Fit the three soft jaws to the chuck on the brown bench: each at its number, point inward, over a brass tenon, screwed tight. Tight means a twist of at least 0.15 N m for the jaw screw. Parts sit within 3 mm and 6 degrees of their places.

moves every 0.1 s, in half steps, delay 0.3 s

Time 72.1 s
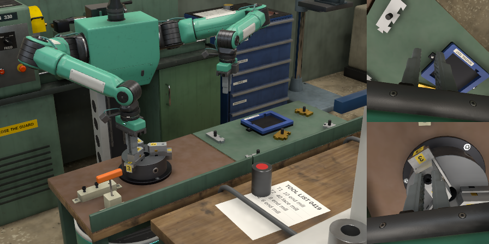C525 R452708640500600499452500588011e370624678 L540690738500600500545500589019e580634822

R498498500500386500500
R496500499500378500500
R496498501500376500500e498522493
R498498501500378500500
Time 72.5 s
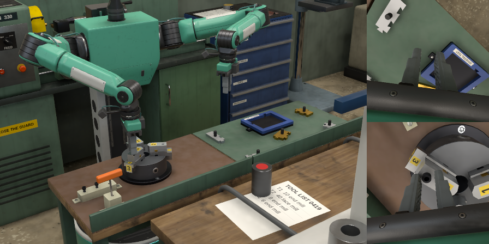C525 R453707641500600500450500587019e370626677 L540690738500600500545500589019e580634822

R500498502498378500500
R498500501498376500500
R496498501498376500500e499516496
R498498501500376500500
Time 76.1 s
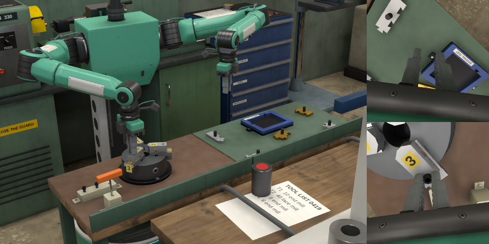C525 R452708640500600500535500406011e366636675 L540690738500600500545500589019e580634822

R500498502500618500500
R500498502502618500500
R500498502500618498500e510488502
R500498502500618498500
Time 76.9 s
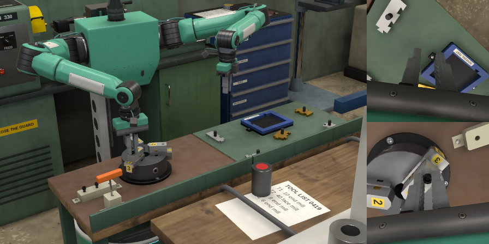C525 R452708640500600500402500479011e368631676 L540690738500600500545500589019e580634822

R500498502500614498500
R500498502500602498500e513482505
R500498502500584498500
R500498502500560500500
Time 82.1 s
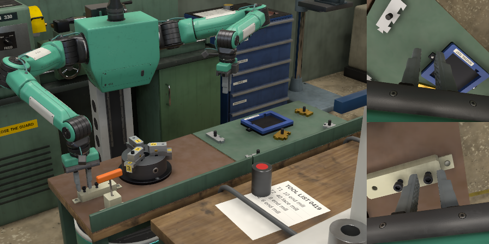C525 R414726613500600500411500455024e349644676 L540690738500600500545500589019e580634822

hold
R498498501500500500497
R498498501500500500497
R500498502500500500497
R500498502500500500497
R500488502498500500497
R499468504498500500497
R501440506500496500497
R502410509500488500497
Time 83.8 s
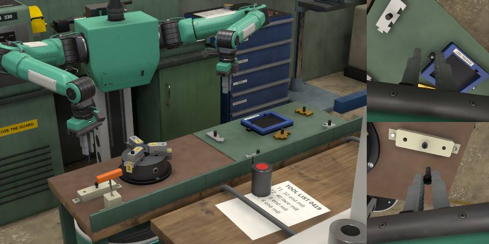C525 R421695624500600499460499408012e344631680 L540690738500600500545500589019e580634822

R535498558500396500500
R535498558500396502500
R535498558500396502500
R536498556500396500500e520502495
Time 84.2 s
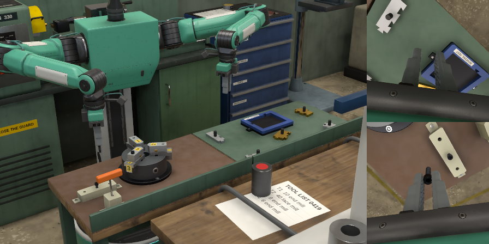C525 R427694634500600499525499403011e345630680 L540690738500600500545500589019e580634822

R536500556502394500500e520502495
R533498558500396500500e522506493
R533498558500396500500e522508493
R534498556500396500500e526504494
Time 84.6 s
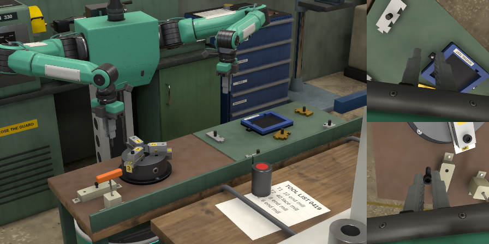C525 R436694647500600499590500456011e348632679 L540690738500600500545500589019e580634822

R534500556500396500500e531504493
R535500558500396500500e531506493
R532504553500402500500e531508493
R526508545500416500500
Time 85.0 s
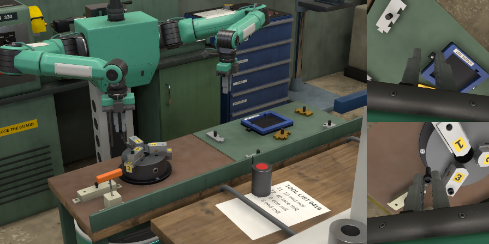C525 R443694659500600500595500531011e352632677 L540690738500600500545500589019e580634822

R519508533500440500500
R508504518500468500500
R502502507500486500500
hold
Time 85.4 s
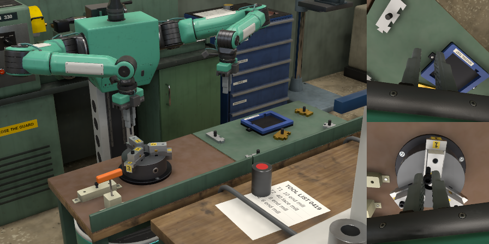C525 R450695670500600500556500583011e357634676 L540690738500600500545500589019e580634822

hold
hold
hold
hold
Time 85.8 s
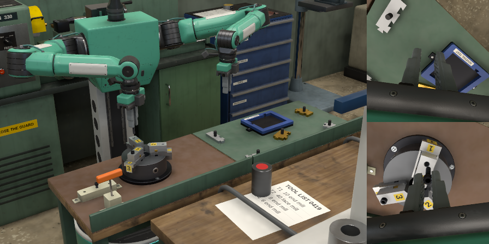C525 R451696671500600500547500588011e357634676 L540690738500600500545500589019e580634822

R496498501
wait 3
R496510501
R496520501
R496522499
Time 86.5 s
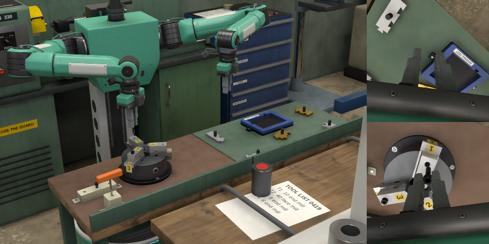C525 R451696671500600500548500588011e357634676 L540690738500600500545500589019e580634822

R498518500
R498518501
R498522501
R498524501
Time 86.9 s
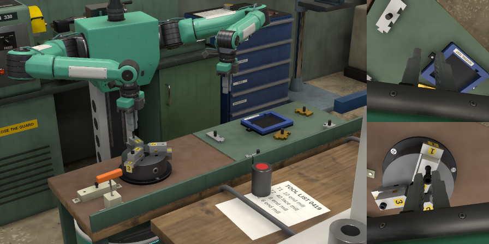C525 R450700670500600500548500588011e357636676 L540690738500600500545500589019e580634822

R498522501
R498518501
R498512500
R498506500
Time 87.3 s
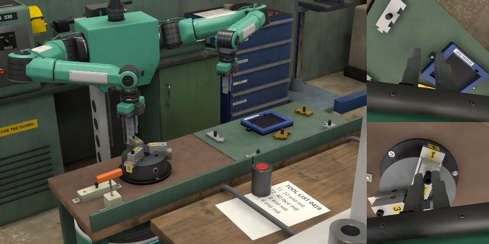C525 R450706671500600500548500588011e357639675 L540690738500600500545500589019e580634822

hold
hold
R500502500500550500500e508494500
R500500502500600500500
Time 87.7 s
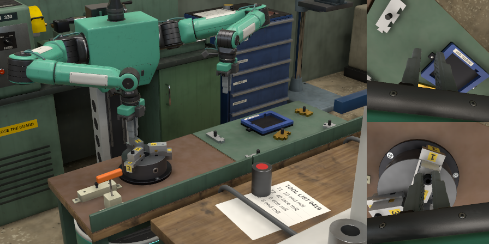C525 R450707671500600500547500588011e357640675 L540690739500600500545500589019e580634822

R500500502500622500500e506488501
R500500502500624498500
R500500500500626498500
R498500500500624498500e504490501
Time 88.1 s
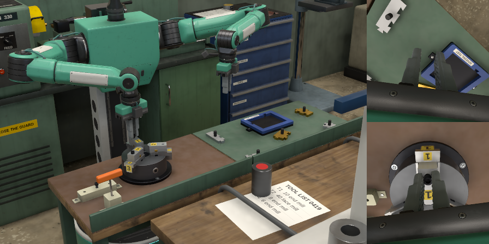C525 R450707671500600500587500549011e358638675 L540690738500600500545500589019e580634822

R498500500500622500500
R498500500500624500500
R498500500500622500500e506488501
R498500501500622500500
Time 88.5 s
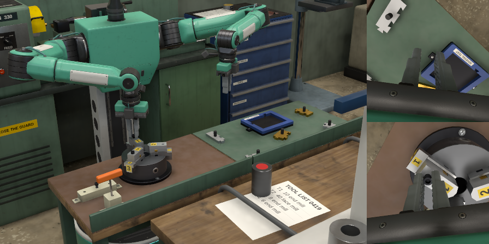C525 R451707671500600500592500462011e358636676 L540690738500600500545500589019e580634822

R498500501500624500500
R498500501500624500500e503486503
R498500501500622500500
R498500501500622500500
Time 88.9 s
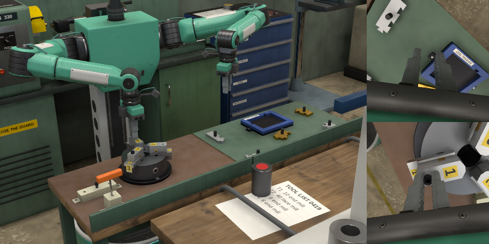C525 R451707671500600500527500404011e359633676 L540690738500600500545500589019e580634822

R497500503500624500500e505484503
R497500503500624500500
R497500503500622500500
R497500503500622500500e507484504
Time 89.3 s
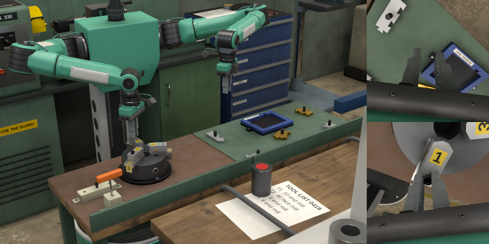C525 R451707670500600500442500419011e360630677 L540690738500600500545500589019e580634822

R497500503500624498500
R499500504500624498500
R499500504502622500500e513478505
R499500504502622500500
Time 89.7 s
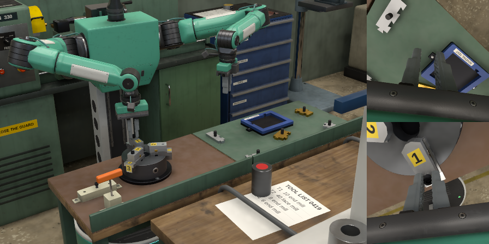C525 R450707670500600500400500495012e360626678 L540690738500600500545500589019e580634822

R499500504500622498500
R499500504500606500510
R501498504500524500508
R500494502500432500500
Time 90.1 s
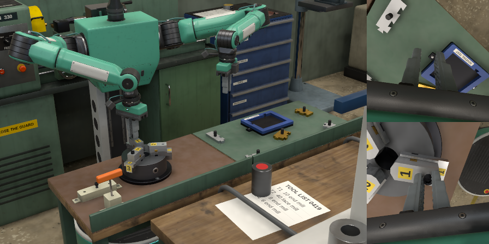C525 R450707670500600500433500575012e362621679 L540690738500600500545500589019e580634822

R498494501500386500500e496520493
R498496500500378500500
R498498501500378500500
R498500501500378500500e495520495
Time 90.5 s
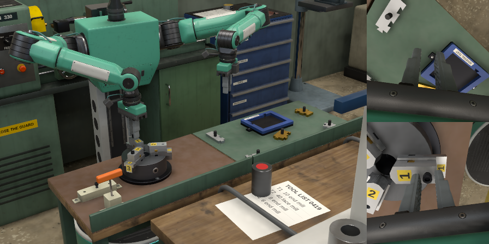C525 R451707671500600500417500556020e361623679 L540690738500600500545500589019e580634822

R498500501500376500500
R498498501500376500500
R498498501500378500500
R498498501498378500500e499516496
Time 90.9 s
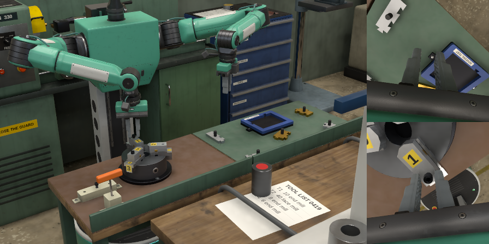C525 R451707671500600500404500471020e360627678 L540690738500600500545500589019e580634822

R498498500498376500500
R498498501500376500500
R498500501500378500500e501518496
R498500501500378500500
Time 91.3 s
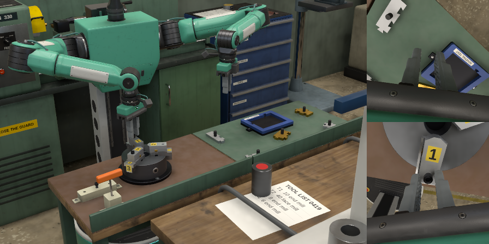C525 R451706671500600499463499407020e359630677 L540690738500600500545500589019e580634822

R500498502500376500500
R498498501500378500500e503514497
R498498501500376500500
R498498501500376500500
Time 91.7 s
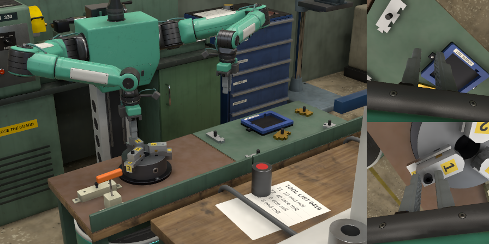C525 R451707671500600500550500413020e358634676 L540690738500600500545500589019e580634822

R498500501500378500500e505514497
R498498500500378500500
R498498501500376500500
R498500501498376500500e502508499
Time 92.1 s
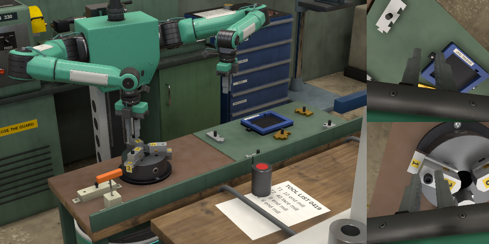C525 R451707671500600500599500485020e358637676 L540690738500600500545500589019e580634822

R498500501498378500500
R500498502500386500500
R500498502500426500500
hold
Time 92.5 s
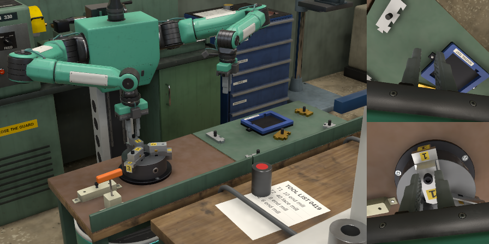C525 R450707671500600500573500568020e357638675 L540690738500600500545500589019e580634822

hold
hold
R498498501500550500489
R498498501500600500500e504490501
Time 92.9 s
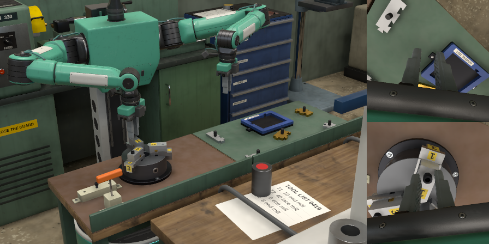C525 R451707671500600500548500588020e357640675 L540690738500600500545500589019e580634822

R498498501500622500500
R498498501500624500500
R498498501500622500500e506488501
R498498501500622500496
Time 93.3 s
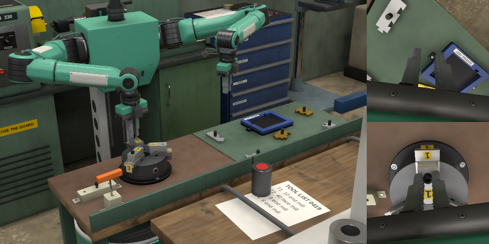C525 R451707671500600500588500548012e358638675 L540690738500600500545500589019e580634822

R498498501500624498500
R498498501500624498500e506488501
R498498501500624500500
R498498501500622500500
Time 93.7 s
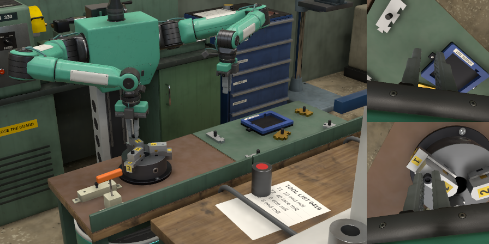C525 R451707671500600500592500462012e358636676 L540690738500600500545500589019e580634822

R498498501500624498500e508490502
R498498501500622498500
R498498501500622500500
R498498501500622500500e510486502
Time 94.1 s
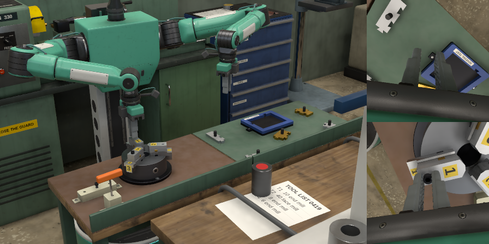C525 R451707671500600500538500408012e358634676 L540690738500600500545500589019e580634822

R498498501500624500500
R500498502500624500500
R500498502500622498500e507484504
R500498502500624498500
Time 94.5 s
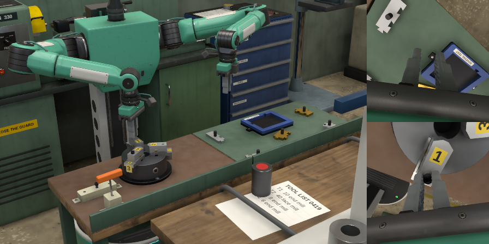C525 R450707671500600500442500419012e359630677 L540690738500600500545500589019e580634822

R500498502500622500500
R498498501500622500500e509482504
R500498502500622498500
R500498502500622500500
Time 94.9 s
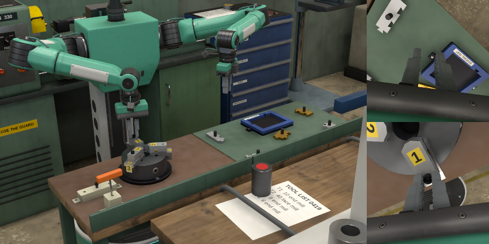C525 R450707671500600500400500495012e360626678 L540690738500600500545500589019e580634822

R500498502500624500500e513478505
R500498502500608498510
R500498502500524498508
R498498501500432500500
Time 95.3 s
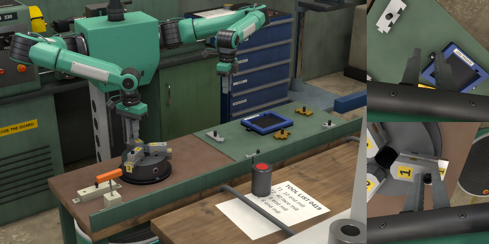C525 R450707671500600500434500575012e362622679 L540690738500600500545500589019e580634822

R496498501500386502500e498522493
R498500501500378500500
R498498501500376500500
R498498501500376500500e495518495
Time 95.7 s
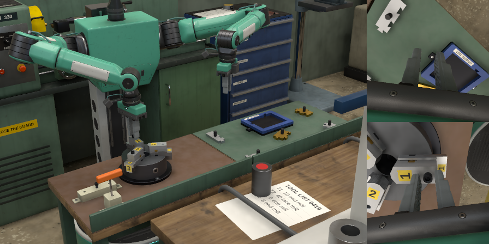C525 R451707671500600500418500557020e361623679 L540690738500600500545500589019e580634822

R498498501498378500500
R498498501498378500500
R498500501500378500500
R498500501500376500500e499518496
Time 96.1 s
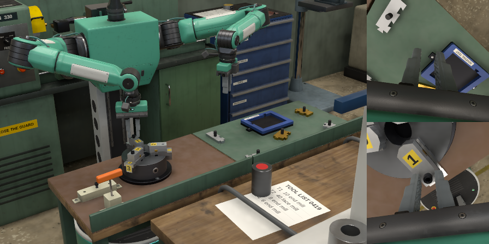C525 R451707671500600500404500471020e360627678 L540690738500600500545500589019e580634822

R498498500500376500500
R498498501500378500500
R498498501500376500500e501516496
R498500501500376500500
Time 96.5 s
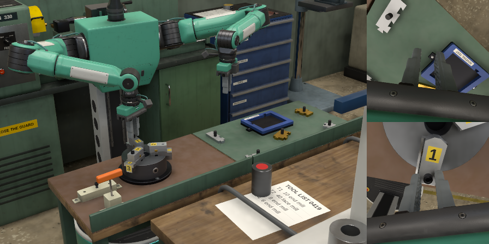C525 R451707671500600500463500407020e359631677 L540690738500600500545500589019e580634822

R498498501500378500500
R498500501500378500500e503514497
R500498502498376500500
R500498502498378500500
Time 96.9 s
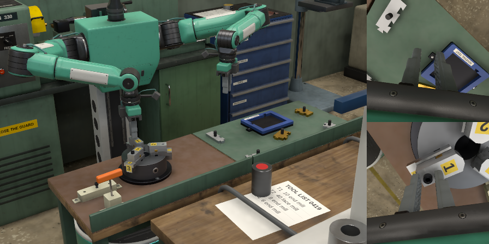C525 R450707671500600500550500413020e358634676 L540690738500600500545500589019e580634822

R498498501500378500500e500512498
R498498501500376500500
R498498501500376500500
R498500501500376502500e505512497
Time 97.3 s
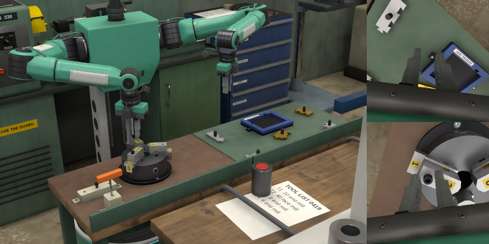C525 R451707671500600500596500474020e358636676 L540690738500600500545500589019e580634822

R498500500500378502500
R498498501500386500500
R498498501500426500500
R498498501500472500500
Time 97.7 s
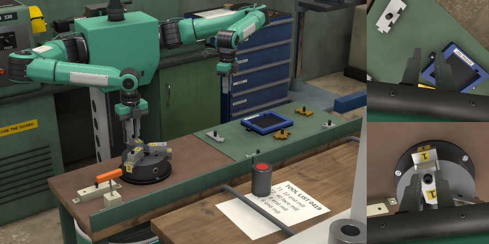C525 R451707671500600500581500559020e358639675 L540690738500600500545500589019e580634822

hold
hold
R498498501500550500489e504490501
R498498501500600500500
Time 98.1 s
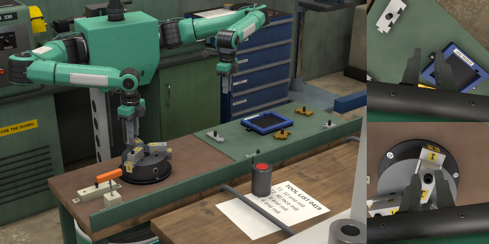C525 R451707671500600500547500588020e358640675 L540690738500600500545500589019e580634822

R500498502498622500500
R498498501498624500500e504490501
R498498501500624498500
R498498501500622498496
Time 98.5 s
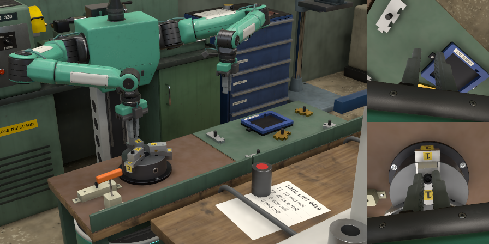C525 R451707671500600500587500548012e358638675 L540690738500600500545500589019e580634822

R498498501500624500500e506488501
R498498501500624500500
R498498501500622500500
R498498501500622498500e508488502
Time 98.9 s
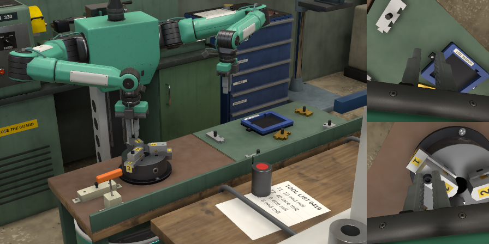C525 R451707671500600500592500461012e358636676 L540690738500600500545500589019e580634822

R498498501500622498500
R498498501500624500500
R498498501500624500500e510486502
R498498501500624500500
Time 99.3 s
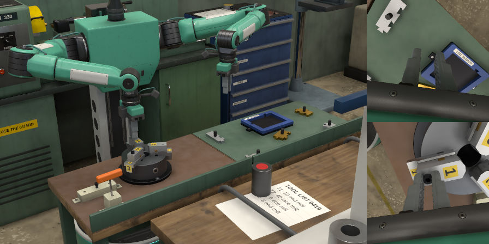C525 R451707671500600500528500404012e358633676 L540690738500600500545500589019e580634822

R498498501500622500500
R498498501500624500500e505484503
R498498501500624498500
R498498501500624498500
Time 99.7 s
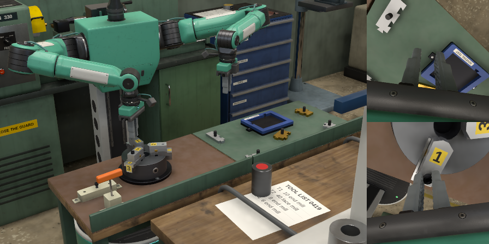C525 R451707671500600500442500418012e359630677 L540690738500600500545500589019e580634822

R498498501500622500500e507482504
R500498502502622500500
R500498502500622500500
R500498502500624500500e511480505
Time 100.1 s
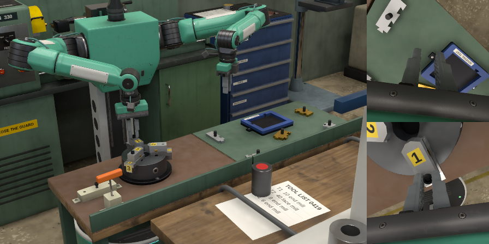C525 R450707670500600500400500495012e360627678 L540690738500600500545500589019e580634822

R500498502500624498500
R500498502500608498510
R500498502500522500508
R500498502500432500500e501512496
